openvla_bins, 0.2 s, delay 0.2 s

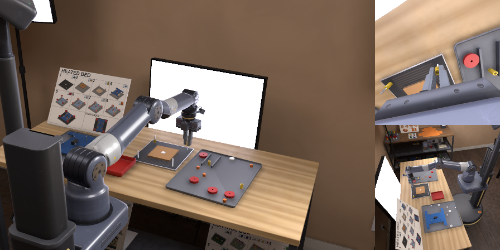R 1 81 2053, -4 91 41, 87 23 -43, 11. Base. Camera 976, 3 -91 -42

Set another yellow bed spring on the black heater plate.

128 132 130 128 128 128 1 128 128 128
